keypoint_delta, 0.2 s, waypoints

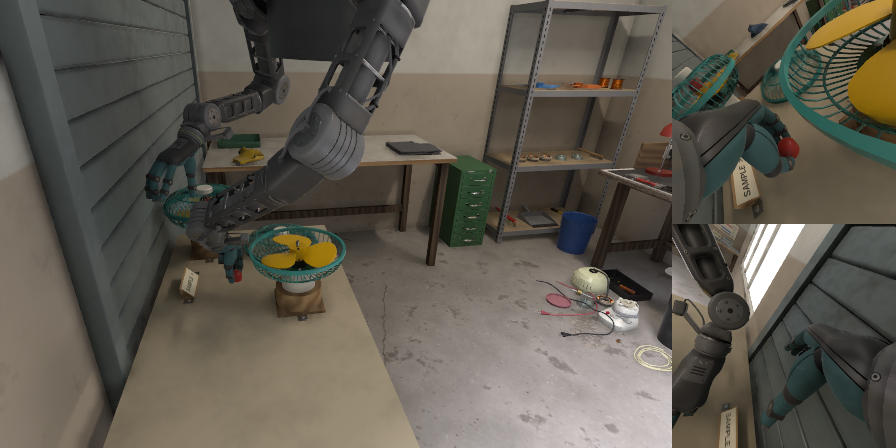R -378 335 887, -8 97 -25, -31 -26 -92, 96, tips 15 -12 123, 21 106 124, 4 106 125, -13 107 122. L -255 546 864, 0 100 -1, -2 -1 -100, 23, tips 15 -30 123, 24 -70 125, 6 -67 124, -10 -41 58. Base. Camera 608, 1 42 91, 100 -2 0

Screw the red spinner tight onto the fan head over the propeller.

R500500500 L501460521510500515493500483t502483494i499511497m500506498r500499499 B500500500
